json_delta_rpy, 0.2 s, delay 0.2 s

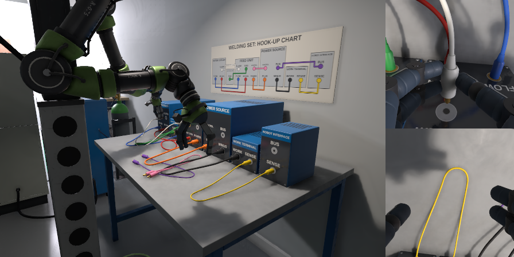R 230 -290 1002, 6 2 -100, -30 95 0, 84, tips 0 -51 145, 12 50 147, -12 50 147. L 518 576 943, 15 0 -99, 0 100 -1, 11, tips 0 14 144, 12 -15 146, -12 -14 146. Base. Camera -178 -875 1230, 55 81 -22, 83 -56 0

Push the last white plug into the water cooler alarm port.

{"left": {"position": {"x": 8.7, "y": 0.8, "z": 0.9}, "rotation": {"roll": 0.3, "pitch": 0.4, "yaw": -0.5}, "grip": 0.00}}
